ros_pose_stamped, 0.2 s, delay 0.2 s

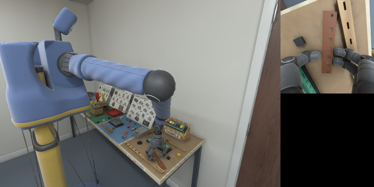R 453 -569 3, -1 0 -100, -93 37 1, 36, tips 0 -30 159, 15 28 160, -15 29 160. Base. Camera -179 -1102 720, 64 72 -26, 75 -67 -1
pose: {position: {x: 0.4531, y: -0.5689, z: 0.0026}, orientation: {x: 0.561, y: -0.828, z: -0.001, w: 0.004}}
gripper: {position: 0.0361}
thumb: {thumb_x: 0.0000, thumb_y: -0.0301, thumb_z: 0.1587}
index: {index_x: 0.0152, index_y: 0.0283, index_z: 0.1597}
middle: {middle_x: -0.0152, middle_y: 0.0286, middle_z: 0.1601}
base: {forward: 0.0000, left: 0.0000, turn_left: 0.000}

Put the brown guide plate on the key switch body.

pose: {position: {x: 0.4529, y: -0.5690, z: 0.0002}, orientation: {x: 0.561, y: -0.828, z: 0.000, w: 0.000}}
gripper: {position: 0.0278}
thumb: {thumb_x: 0.0000, thumb_y: -0.0251, thumb_z: 0.1587}
index: {index_x: 0.0152, index_y: 0.0244, index_z: 0.1602}
middle: {middle_x: -0.0152, middle_y: 0.0241, middle_z: 0.1601}
